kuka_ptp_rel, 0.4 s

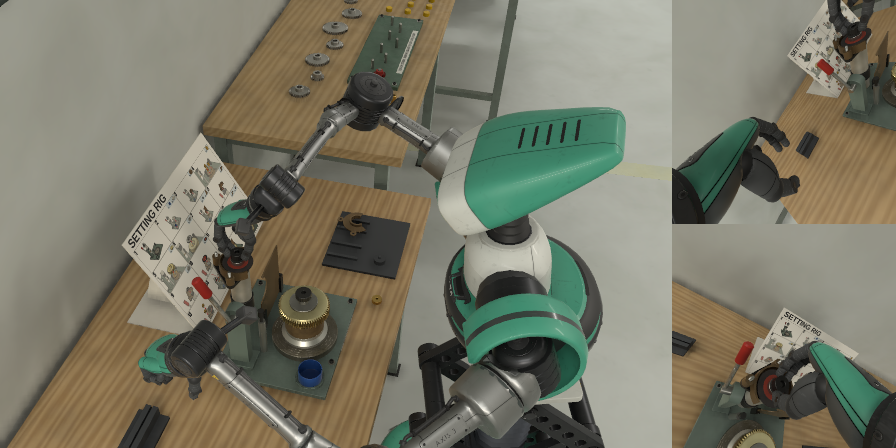R joints 121 35 -99 103 73 -92 95, 539 -105 311, 0 2 -100, 88 -47 -1, 20, tips 15 30 124, 23 65 125, 6 65 125, -10 41 57, -21 41 52. L joints 75 38 -36 83 73 -89 -14, 600 203 311, 0 1 -100, -71 70 0, 45, tips 15 -17 124, 23 -77 125, 6 -77 125, -10 -40 66, -21 -39 60. Torso joints 240. Base. Camera 350 922 1321, 0 -74 -67, -100 0 1

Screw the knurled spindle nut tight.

R: PTP_REL {A1 -0.98, A2 -5.15, A3 0.34, A4 -5.61, A5 2.08, A6 -8.33, A7 11.51}
R: GRIP(5.0)
R: SET_little({little_x -0.4, little_y 0.9, little_z -0.8})
L: PTP_REL {A1 -0.12, A2 0.11, A3 0.04, A4 0.24, A5 0.03, A6 0.01, A7 0.10}
L: GRIP(45.5)
